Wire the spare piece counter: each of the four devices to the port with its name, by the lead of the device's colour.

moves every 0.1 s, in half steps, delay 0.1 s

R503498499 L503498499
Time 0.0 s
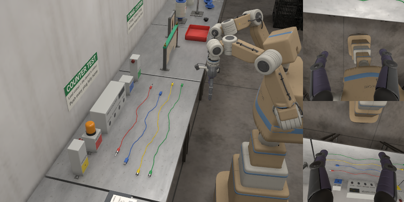C536 R588744653500600500486500401126t500426646i500574647e641677677 L572735584500600500515500599126t500575646i500426647e627677551

R503494499 L503494499
R503482499e487494501 L503482497e502484496
R503468499e481482505 L503468497e501466492
R503456497e482472501 L503456497e498460499
R503446497e489466491 L503448499e498464510
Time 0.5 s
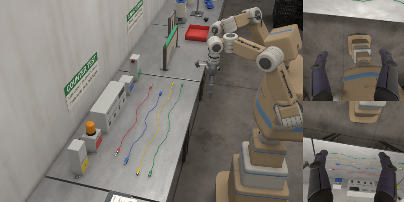C536 R588741653500600500486500401126t500426646i500574647e640675677 L572731584500600500515500599126t500575646i500426647e628674550

R503446499e496460485 L503444499e496464514
R503454499e497460492 L503454499e496464509
R503456499e496460494 L503456499e495462507
R503456499e496460494 L503456499e495464507
R503454499e497460497 L503454499e495462507
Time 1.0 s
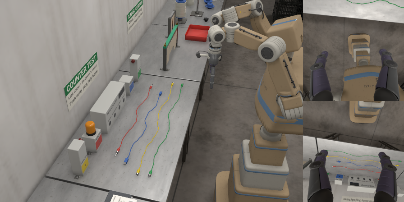C536 R588726653500600500486500401126t500426646i500574647e639664676 L572717584500600500514500599126t500575646i500426647e628662552

R503454499e497458497 L503454499e495462507
R503454497e498458495 L503454499e495462507
R503458497e496460498 L503458499e494464508
R503468499e492464508 L503468497e490464502
R503484499e492482508 L503484497e492480499
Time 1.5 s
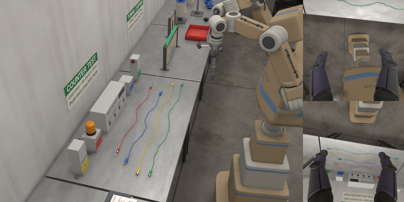C536 R588714653500600500486500401126t500426646i500574647e639651675 L572705584500600500515500599126t500575646i500426647e628651553

hold
hold
hold
hold
hold
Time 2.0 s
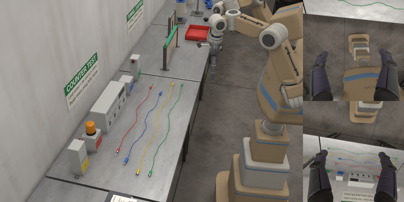C536 R588713653500600500486500401126t500426646i500574647e638649677 L572704584500600500515500599126t500575646i500426647e627648553

L503498499 B501500500
B505501499
B510502498
B514504497
B518505497
B523505496
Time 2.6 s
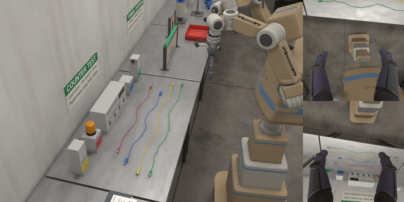C536 R585713654500600500485500401126t500426646i500574647e635649676 L568704584500600500515500599126t500575646i500426647e623648553

B527506495
B530507494
B534508494
B537509494
B540510493
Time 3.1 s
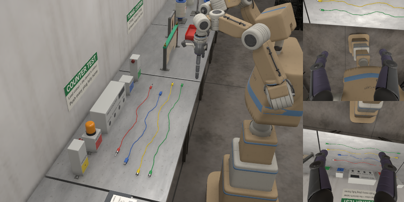C536 R570713654500600500483500401126t500426646i500574647e621649676 L553704585500600500517500599126t500575646i500426647e606648553

B541509492
B543510492
B544510492
B545510492
B545510492
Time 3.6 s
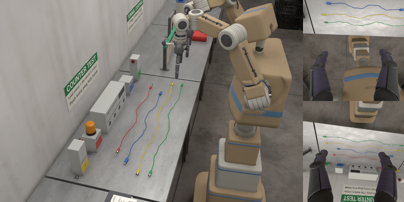C536 R548713655500600500480500402126t500426646i500574647e599649676 L529704586500600500520500598126t500575646i500426647e582648553

B545511492
B542510492
B542510492
B539509493
B538509493
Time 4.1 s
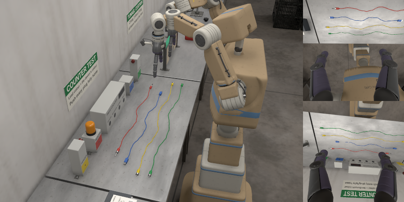C536 R525713657500600500477500403126t500426646i500574647e578649676 L504704589500600500523500597126t500575646i500426647e556648554

B534508494
B530507495
B527506495
B523506495
B519505496
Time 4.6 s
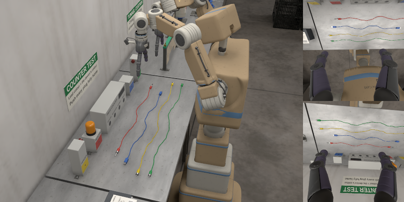C536 R508713659500600500475500403126t500426646i500574647e561649677 L485704591500600500525500597126t500575646i500426647e536648555

B515503497
B510502499
B505501499
hold
hold
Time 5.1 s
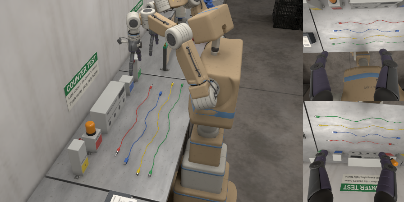C536 R501713660500600500474500403126t500426646i500574647e554649677 L477704593500600500526500597126t500575646i500426647e529648555

hold
hold
hold
hold
hold
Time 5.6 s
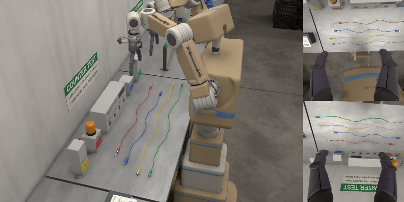C536 R501713660500600500474500403126t500426646i500574647e554649677 L478704593500600500526500597126t500575646i500426647e528648556

hold
hold
hold
hold
hold
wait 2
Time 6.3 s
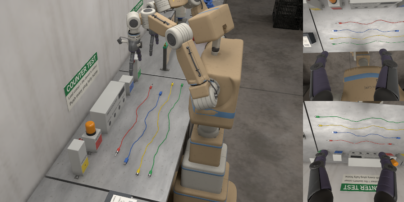C536 R501713660500600500474500403126t500426646i500574647e554649677 L478704593500600500526500597126t500575646i500426647e528648556

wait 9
R498508505501498503500t500512500i500488500 L494514499505490498500t500488500i500512500
R491520511501496507500e502504521 L483534504511478496500
R483532519500496509500t500510499i500490499e509504534 L469556506516468494500t500490499i500511499
R479542528501496513500t500507499i500490499e505512548 L462572507520458494500t500493499i500510499
R475552533500496520500t500506500i500489500e500524564 L457584507523446493500t500494500i500512500
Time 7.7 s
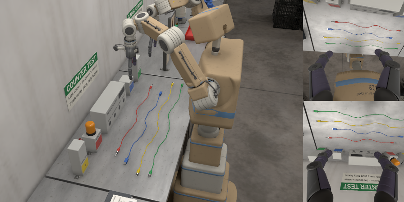C536 R498719664495600501477499403105t500439646i500560647e555649681 L473713594503600509508491599105t500562646i500440647e520650551

R472558534498498523500t500506500i500488500e496536573 L457588507524440491500t500494500i500513500
R472558534498500525500t500506500i500488498e496542573 L459584508525440493500t500494500i500513497
R472560534499502528500t500507500i500488494 L461584509526438496500t500493500i500512493
R475560533498504530500t500508500i500487488 L466580507525440498500t500492500i500514485
R475562533497504531500t500508499i500487486 L469578506524438500500t500492499i500512487
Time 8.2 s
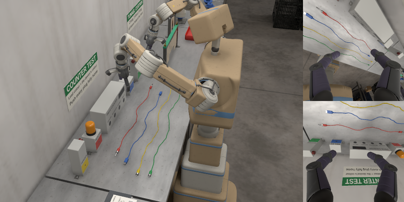C536 R489736673473596499478493403075t500449646i500541643e555659700 L460738598498595532453471583074t500551646i500461641e497668532

R477564533498508534500t500508496i500489491 L471574507524438500500t500492496i500511492
R477566533500510535500t500508492i500490495 L473572506524440500500t500491492i500510497
R479566532499512537500t500509489i500491498 L476570505525440502500t500490489i500506500
R481566533499516537500t500512488i500494499e493572545 L479566502525440502500t500488489i500505500e484556476
R483566534502520536500t500510492i500496500 L484562502525440502500t500491492i500504500
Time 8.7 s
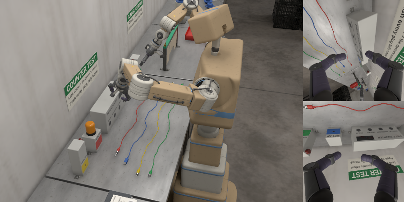C536 R481754682444583502473484405043t500464636i500524630e556673715 L452758600476586545417458535042t500535636i500476631e488687518

R485564535502522536500t500507496 L486560498525440502500t500493496
R487564534504524535500t500505499e478588521 L486558496527440503500t500495499
R492562534507528534500t500505500e475598513 L489556495527440503500t500495500
R494562534507532534500t500505500 L492556492528438501500t500496499i500501499
R496558533507532529500t500506499i500495498 L493550490528442501500t500494498i500507497
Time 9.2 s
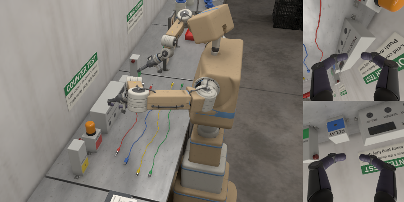C536 R477772693423561520458475413029t500476630i500521630e552695722 L447775599449574543414456474028t500524630i500480631e485702517

R496558533506534527500t500502500i500499500 L495550487530442502500t500499499i500503499
R496560533505536524500t500502499i500494498 L496550485531442503500t500496498i500507497
R495558531503538519500t500499501i500502501 L498546484531442503500t500500502i500496502
R495556531501540513500 L499544482530442502500t500500502e508568536
R501552533498542505500 L499542482530442500500
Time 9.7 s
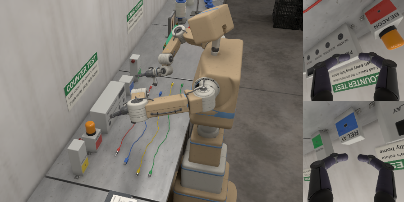C536 R475788703424544548437467430022t500479630i500518630e545720718 L445789596428564528444471423020t500520629i500483629e485720522

R503546532495542498500 L498540479531440498500
R507538529492542492500 L497538477530440496500
R509532528490540489500 L493534475527440494500
R513528525484536486500 L494528473526440492500
R516524524480534485500 L497524472525442489500
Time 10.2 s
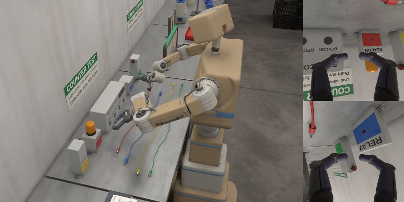C536 R477801713451552570413468463025t500479630i500520630e552747711 L443800589422563501496497400024t500520630i500480631e491742530

R518520523479532482500 L497522472524442486500
R519520521477530483500 L498520471524442484500
R522520520474528484500 L501520468523442482500
R526520520470526484500 L505520465522442479500
R529522519467524486500 L510522463521444477500e509502530
